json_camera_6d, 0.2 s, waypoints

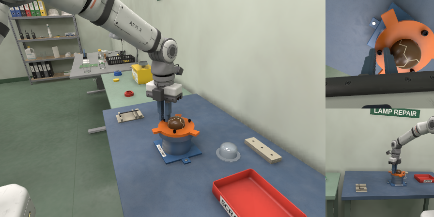R 7 30 665, 3 90 42, 85 20 -49, 15. Camera 419, -4 -90 -42
{"arm": {"position": [0.007, 0.030, 0.665], "rotation": [0.532, -0.374, 0.760, 0.847, 0.204, -0.492], "gripper": 0.015}}

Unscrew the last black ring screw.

{"arm": {"position": [0.007, 0.029, 0.665], "rotation": [0.523, -0.377, 0.765, 0.852, 0.196, -0.485], "gripper": 0.015}}
